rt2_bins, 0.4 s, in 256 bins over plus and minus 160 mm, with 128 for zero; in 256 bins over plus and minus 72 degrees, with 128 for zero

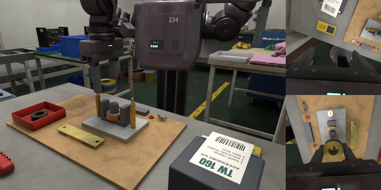R 491 -72 127, 0 0 -100, 97 -22 0, 51. L 451 211 251, 0 0 -100, 0 -100 0, 110. Base. Camera 916 186 288, -88 -32 -36, -34 94 -1

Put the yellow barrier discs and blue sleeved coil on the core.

0 132 145 111 128 128 128 159 128 128 128 128 128 128 0 128 128 128
